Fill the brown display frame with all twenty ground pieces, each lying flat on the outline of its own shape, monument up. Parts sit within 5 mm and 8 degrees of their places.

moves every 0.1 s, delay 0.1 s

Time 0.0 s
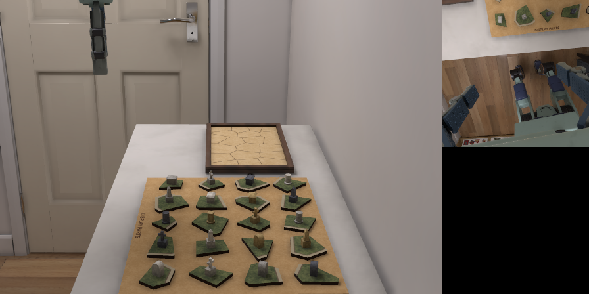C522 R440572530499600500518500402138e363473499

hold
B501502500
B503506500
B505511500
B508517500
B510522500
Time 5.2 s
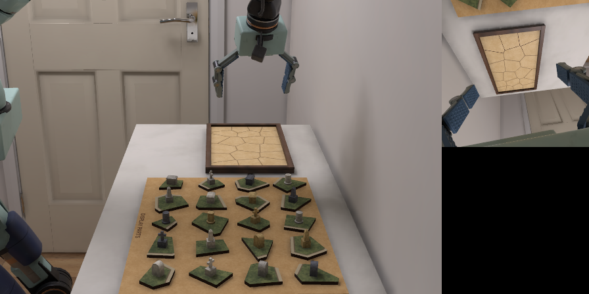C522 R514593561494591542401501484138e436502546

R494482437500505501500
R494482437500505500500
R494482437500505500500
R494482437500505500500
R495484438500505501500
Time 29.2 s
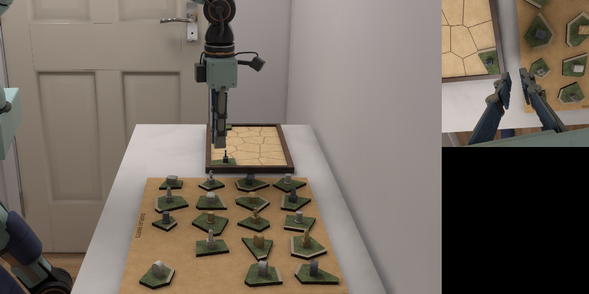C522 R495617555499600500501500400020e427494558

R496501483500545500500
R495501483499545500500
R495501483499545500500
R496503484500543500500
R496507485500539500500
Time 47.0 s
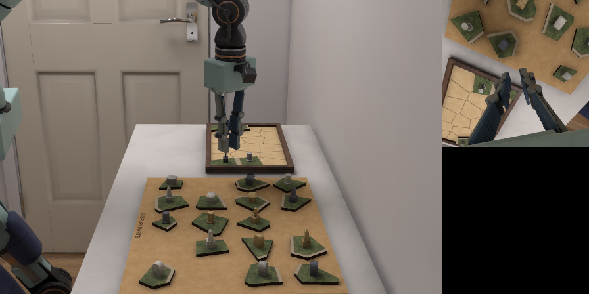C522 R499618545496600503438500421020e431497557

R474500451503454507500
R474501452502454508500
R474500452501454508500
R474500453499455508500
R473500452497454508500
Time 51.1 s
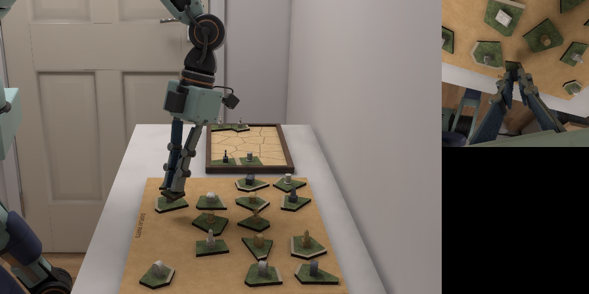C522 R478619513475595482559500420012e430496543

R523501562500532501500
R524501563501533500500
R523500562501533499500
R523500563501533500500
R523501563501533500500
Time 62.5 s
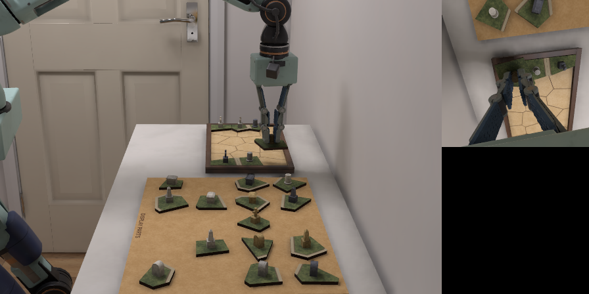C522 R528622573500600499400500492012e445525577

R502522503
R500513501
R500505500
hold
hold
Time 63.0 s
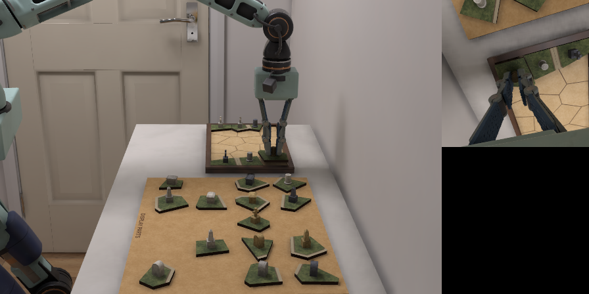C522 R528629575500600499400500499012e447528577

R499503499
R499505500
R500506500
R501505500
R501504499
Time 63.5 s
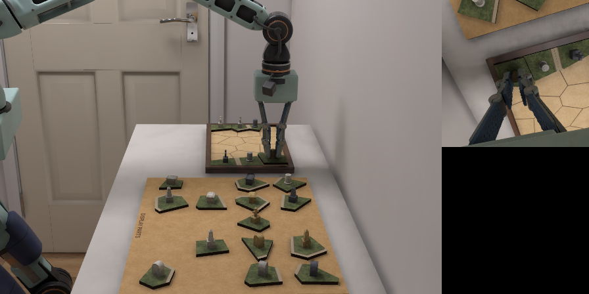C522 R528631575500600499400500499012e447529577

R500503499
R500502499
R500502499
R500502500
hold
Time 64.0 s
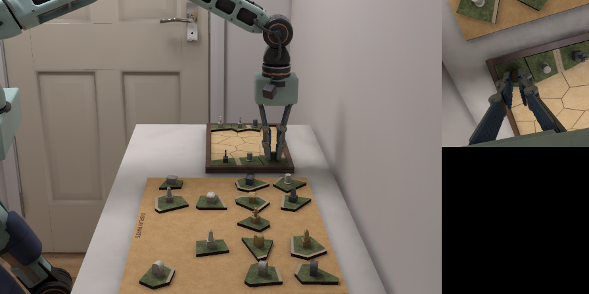C522 R528632574500600499400500499012e447529577

hold
R500501500500500500510
R500501500500500500508
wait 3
R500499500
R500494500
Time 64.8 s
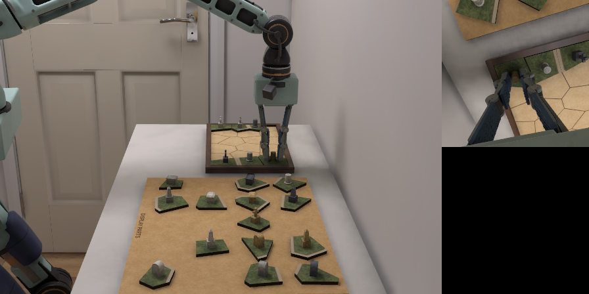C522 R528633574500600499400500499020e447530577

R500484500
R500473500
R500464499500498500500
R500469496500492500500
R501482491500483500500
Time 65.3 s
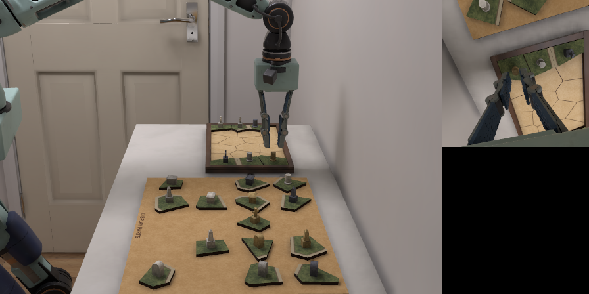C522 R528622574500600499400500498020e445524577

R503494486500472501500
R504500481500463500500
R504501479501457500500
R503500478500455500500
R504499478500454500500
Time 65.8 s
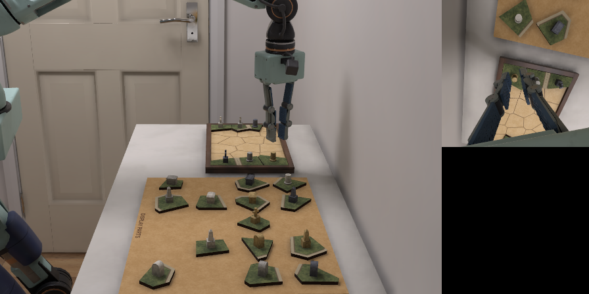C522 R530618566500600500416500445020e446521569

R504499479500454500500
R504500477500454500500e504501482
R504500478500455500500e504502482
R504500478500454500500e504502481
R504500478500455500500e503503481
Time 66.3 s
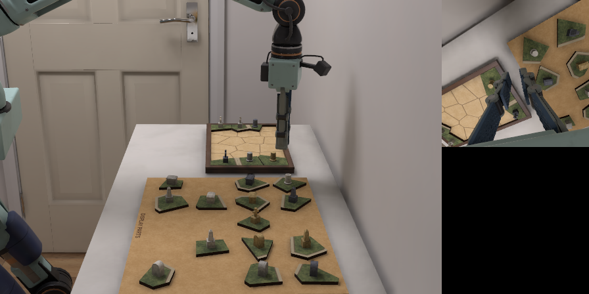C522 R532618554499600500487500401020e448521558

R503502479500456500500e502503482
R503505480500459500500
R503509484500466500500
R502516489500477500500
R501515495499488499500
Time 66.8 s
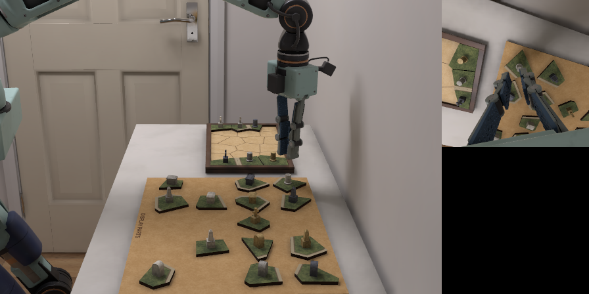C522 R533620543499600500562501422020e451525548

R500507498499496499500
R500501500500499500500
R500500500
hold
R500505500500500500504
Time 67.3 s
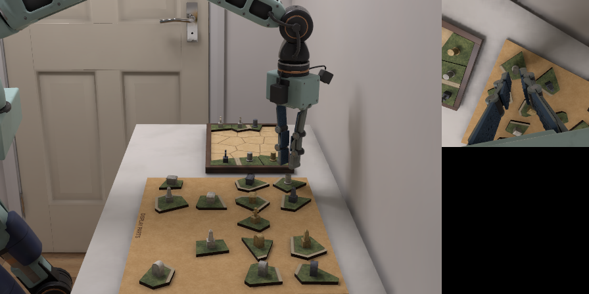C522 R534624542499600500568500426020e451525548

R500514500500499500500
R500521499
R500522499
R500517500
hold
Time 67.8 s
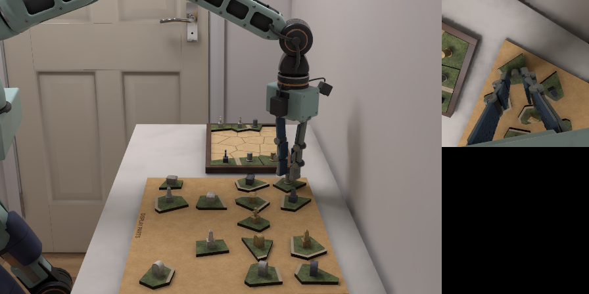C522 R533632542499600500568501427024e453530547

R500501500
hold
R500500500
R500500500500500500485
hold
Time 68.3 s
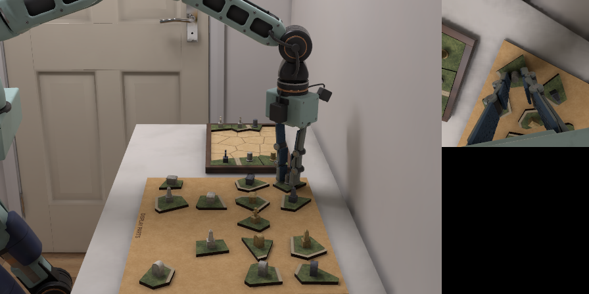C522 R534633542499600500568500427024e453530547

R500500500
hold
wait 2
R500500500500500500496
hold
hold
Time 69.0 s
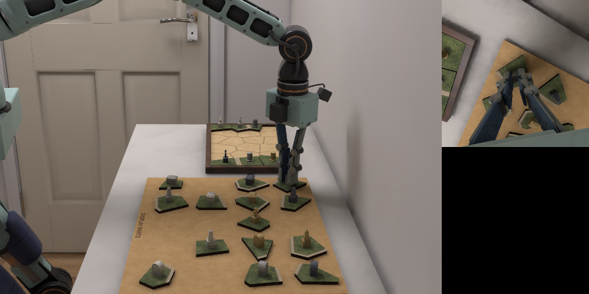C522 R534633542499600500568500427012e453530547

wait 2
R499489501500502500500
R497478504500506500500
R492469510500515500500
R486469516500525500500
R480479522500535501500
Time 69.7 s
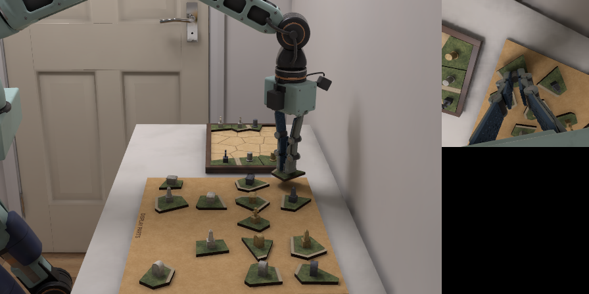C522 R531623545500600500555500417012e448520551

R477492526500542501500
R476500528500545501500
R476500528500546500500
R475500528500546500500
R475500528500546501500
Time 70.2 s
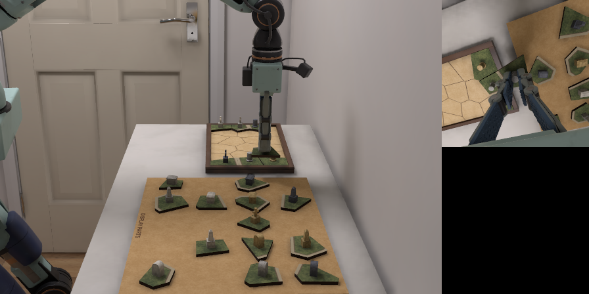C522 R519620559500600500479500402012e440509565

R475500528500546501500e482490531
R476500528500546501500
R475500529500547501500
R475500528500546501500
R477501525500541501500
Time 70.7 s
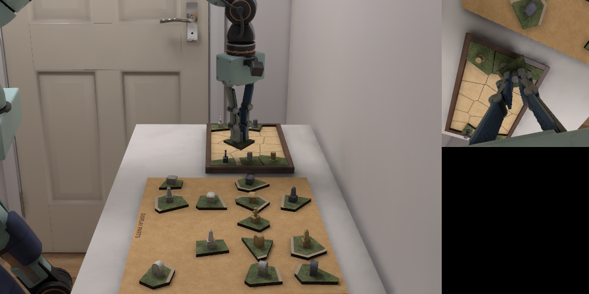C522 R505619574500600500412499453012e429504580

R481502521499535501500
R487508515499525500500
R493516509500514500500
R498521503501506500500
R499522500
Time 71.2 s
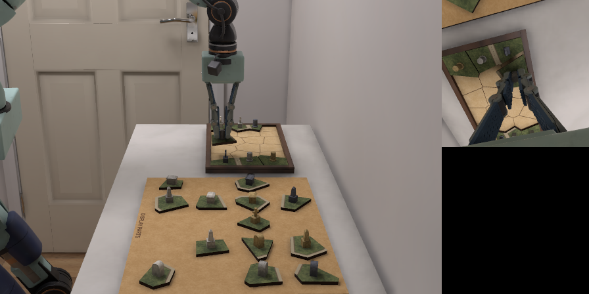C522 R498624583499600499400499498012e427506588

R499514500500500500500
R500505500
hold
hold
R500502500
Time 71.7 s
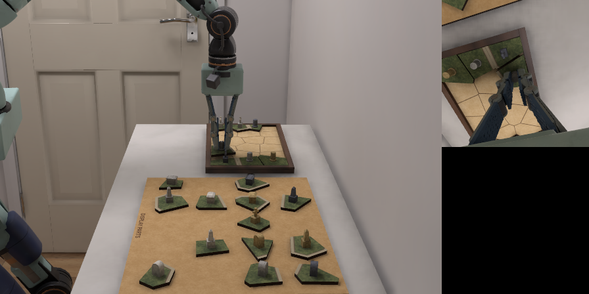C522 R498629583499600499400499499012e428507588

R500505500
R500506500
R500504500
R499503499
R498503498
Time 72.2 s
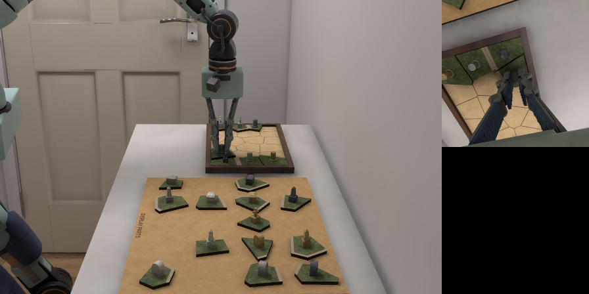C522 R498631583499600499400499499012e429509588

R499503498
R500502499
R500501500
hold
hold
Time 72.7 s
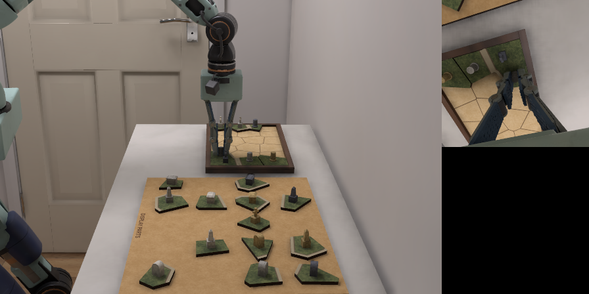C522 R498632582499600499400499499012e429509588

R500500500500500500510
R500500500500500500508
hold
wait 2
R500499500
R500494500
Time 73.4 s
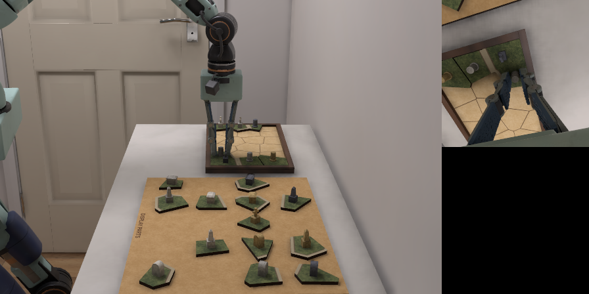C522 R498632582499600499400499499020e429509588

R500484500
R499475498500499500500
R497470495499496500500
R492476488498488500500
R485488477497477499500
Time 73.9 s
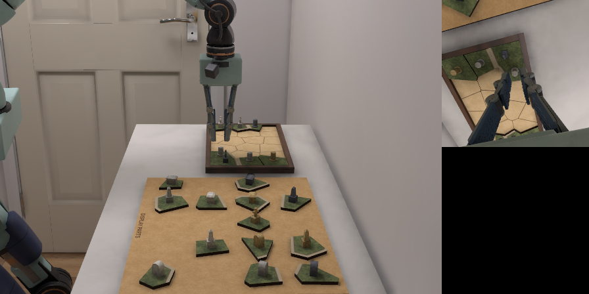C522 R497621581500600499400500494020e425504586

R478498466495467498500
R473500459494460498500
R470500455494456497500
R469500452494454496500
R470500453495456495500
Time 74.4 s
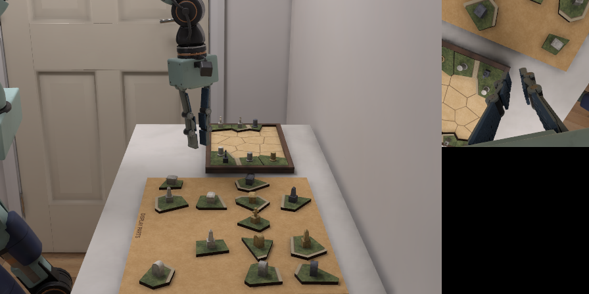C522 R483620560508599492427500432020e416491575

R472500456496459495500
R477503464497466496500
R485507477498477498500
R492508487498487499500
hold
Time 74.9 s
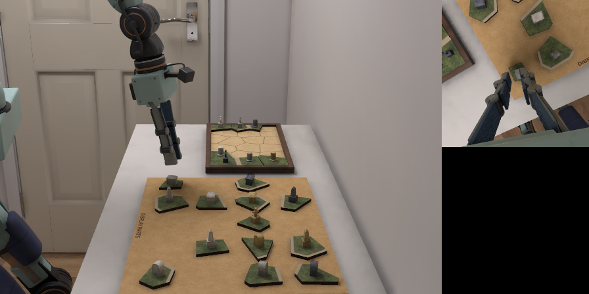C522 R471622542520598496479500402020e408481555

hold
hold
hold
R500510500500500500507
R500520500
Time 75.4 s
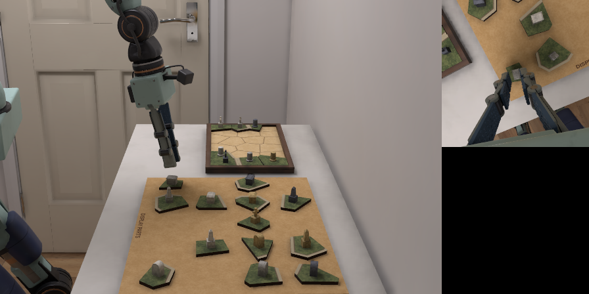C522 R471624542520598495481499402021e409482554

R500524499
R500521500
R499512500
hold
hold
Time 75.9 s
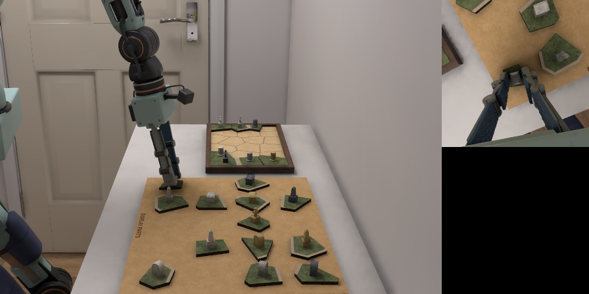C522 R470633541520598495481499402027e417486553

hold
R500500500500500500484
hold
hold
hold
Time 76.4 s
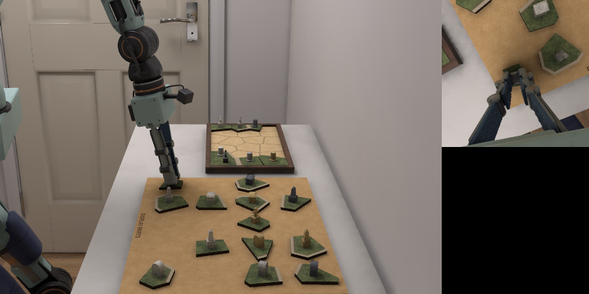C522 R470632541520598495481499402015e417486553

hold
R500500500500500500494
hold
hold
R502489503
R505477508
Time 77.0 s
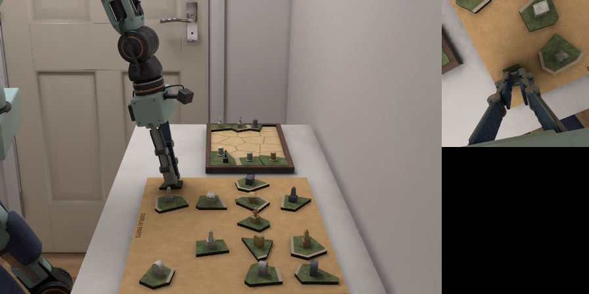C522 R470632542520598495481499402015e415485553

R512470520
R521472532
R529481546500499501500
R534494555500498501500
R537500559500498500500
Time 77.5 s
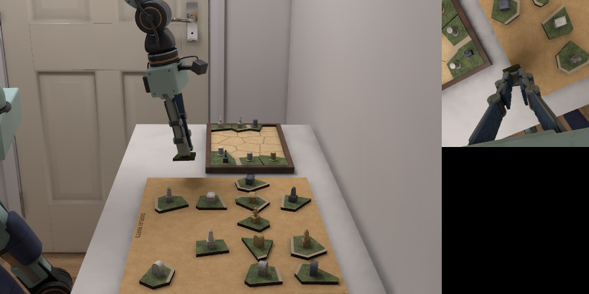C522 R481619558519598495482499402015e412485566

R536501558
R535500557501498499500
R536500558e515524531
R536500557501498499500
R536500558
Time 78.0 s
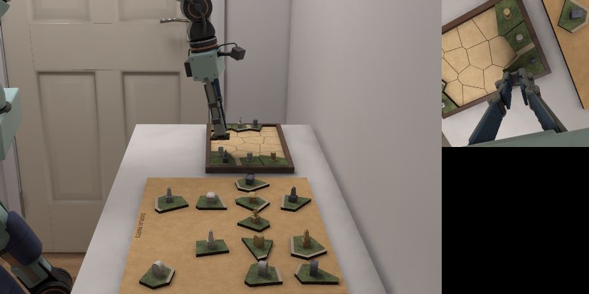C522 R501620589519598495485498401015e421498583

R536501557
R536500557501498499500
R536500558
R536499556501498499500
R532500547
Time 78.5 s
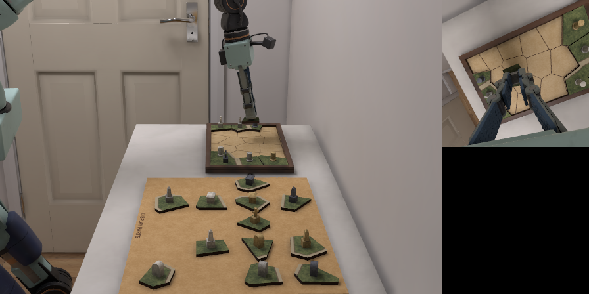C522 R519620617519598495487498401015e430515593

R526501537501499499500
R516507522
R508514511
R503520503
R501521501
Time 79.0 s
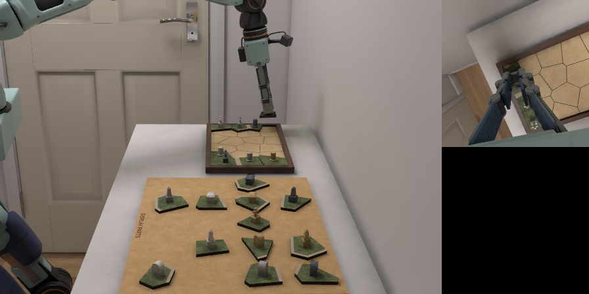C522 R530624634520598496488498401015e439538598

R501514500
hold
hold
hold
R500503500
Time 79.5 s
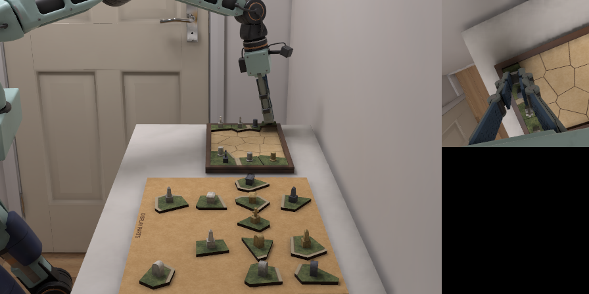C522 R530629634520598496488499401015e440540598

R501506499499500499500
R501506499
R500504500
R500503502
R500503503
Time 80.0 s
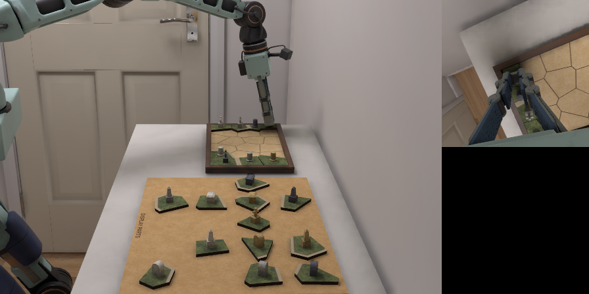C522 R530631634521598496488498401015e440541599

R500503503
R500503501
hold
hold
R500501500500500500510
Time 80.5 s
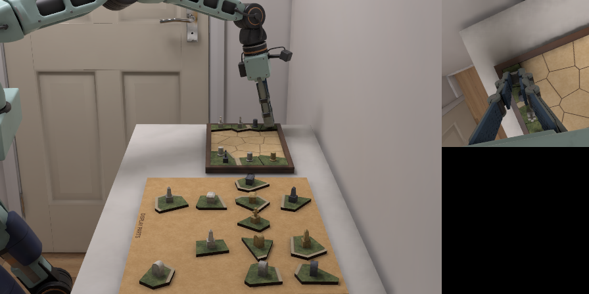C522 R530632635521598496488498401015e440542599

R500501500500500500508
hold
hold
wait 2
R500494500
R500484499
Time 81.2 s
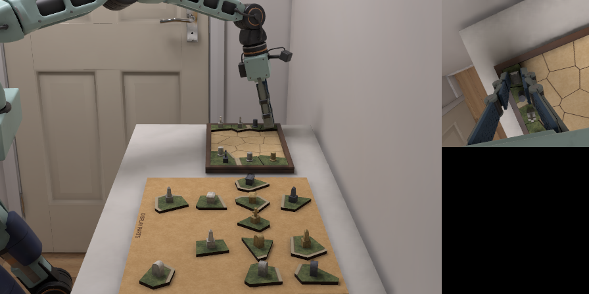C522 R530632635521598496488498401023e440542599

R499475493500499501500
R498471483500497502500
R497475468501494504500
R495487451501491506500
R494497440500490507500
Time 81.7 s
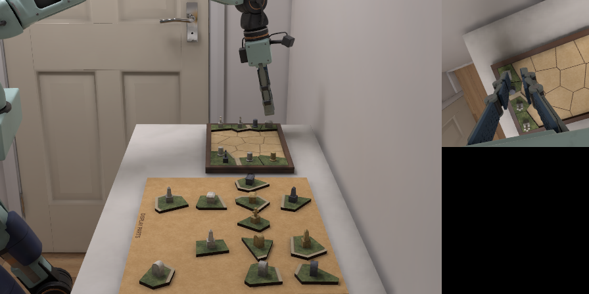C522 R529620625517598498495499400023e439527591

R493500435500489507500
R493500434499488508500
R493500432499488508500
R493501432499489508500
R493500433498489508500
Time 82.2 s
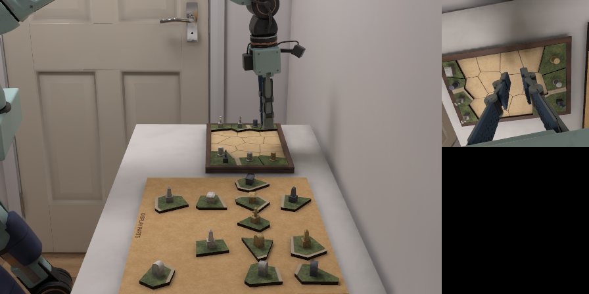C522 R525620589504600500517499401023e443517572

R493500434498488508500e508500473
R494500433497488507500e508502473
R493500433497488507500e508504472
R493500433497488507500
R493500434497489507500
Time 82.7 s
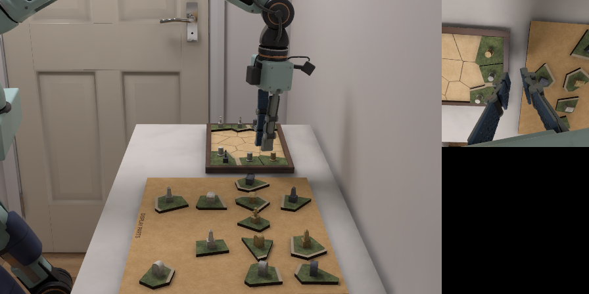C522 R521620553490599496538500407023e447518556

R492501433496488507500
R492501434496488507500
R492501434495488506500
R493501437495489505500
R493501442496490505500
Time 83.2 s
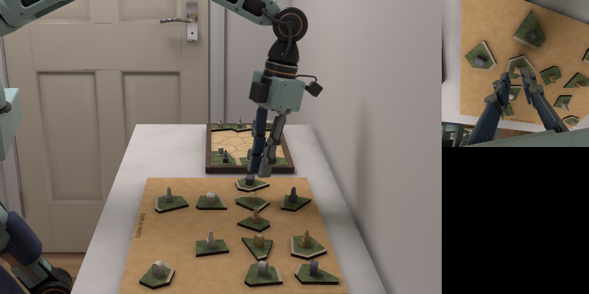C522 R516620517480597486557500418023e450523542

R494504453496492505500
R496508469497494503500
R499508483
R500503493499499500500
hold
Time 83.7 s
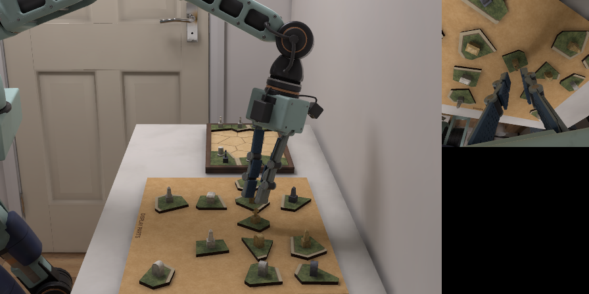C522 R514623499476595480566501425023e451528536

hold
R500500501
R500505500
R500513500
R500520500
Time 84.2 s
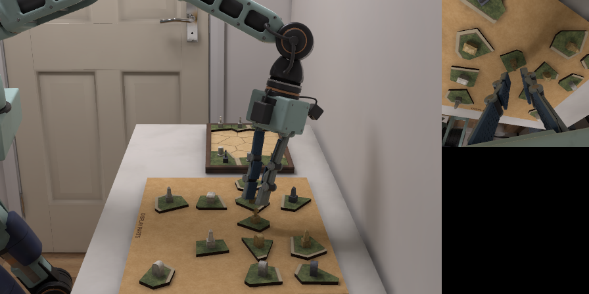C522 R514624499476595479566500425023e452529536

R501522500
R501517500
R500509501
hold
R500499500
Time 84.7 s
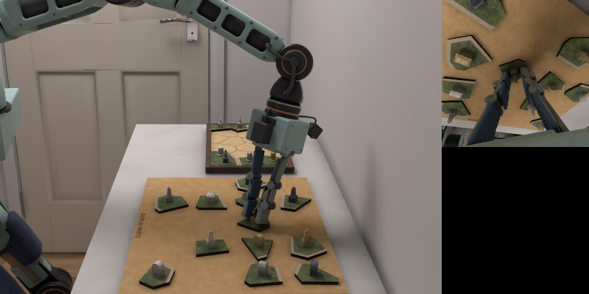C522 R514632499476595479566501425023e453532536

hold
hold
R500500500499500500486
hold
R500500500500500500500
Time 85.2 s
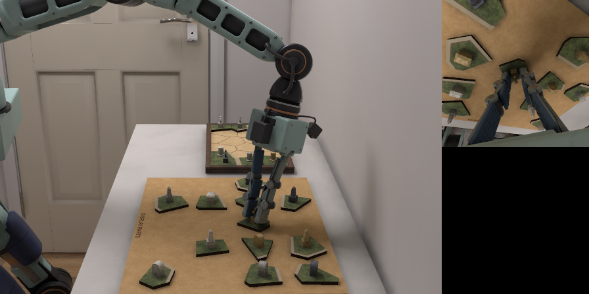C522 R514632499476595479566500425012e453532536

R500500500
hold
R500500501500500500497
R500500500500500500497
R500500500500500500497
R500500500500500500497
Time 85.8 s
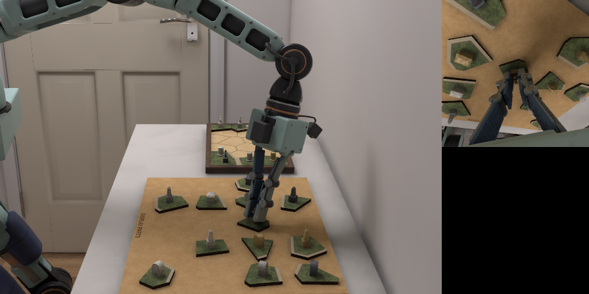C522 R514632499476595479566500425012e453532536

R500498500500500500497
R500489503500502500497
R501479509500505500497
R504471522500511500497
R506472537500519500497
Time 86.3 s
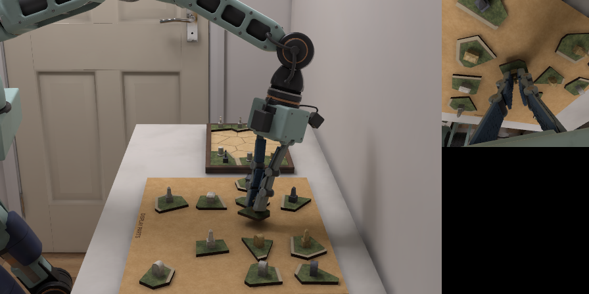C522 R515624503475595481559500420012e452530538

R507482551501527500497
R508494561501533501505
R509500566501536501500
R509501566501536500500
R508500565501535500500
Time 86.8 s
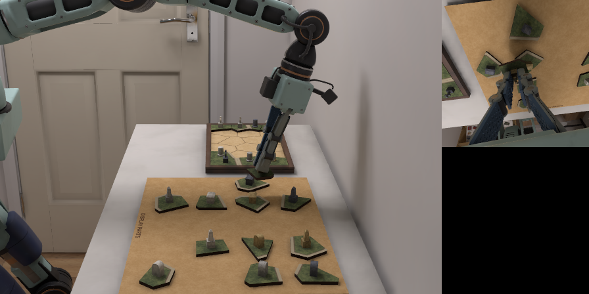C522 R520619536469595498504499400011e456538546

R508500565501535500500
R508501566501536500500
R509500565501536500500
R509499567501537500500
R508500567500536500500
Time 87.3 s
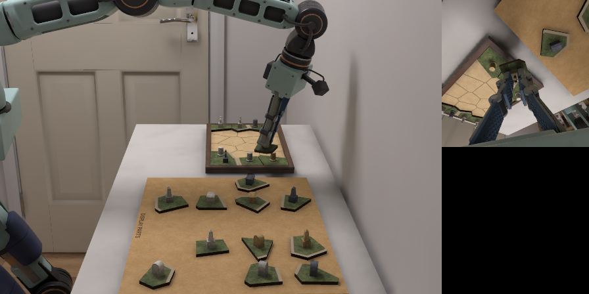C522 R524620571474595517442499418011e456539556

R507499568500536500500
R508500567500536499500
R508499567500536499500e488486533
R507501565500535500500e486491535
R506507561500532500500
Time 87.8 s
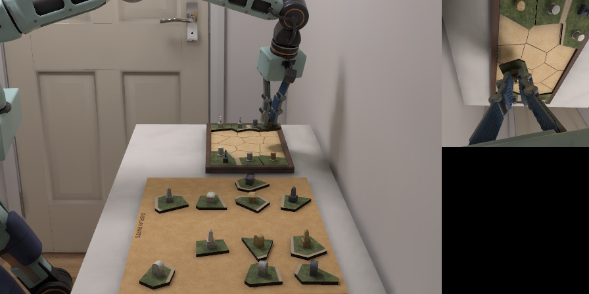C522 R528620607490595528404499471011e451534573

R506515551501528500500
R504522534501519500500
R503523518500510499500
R501515507500505499500
hold
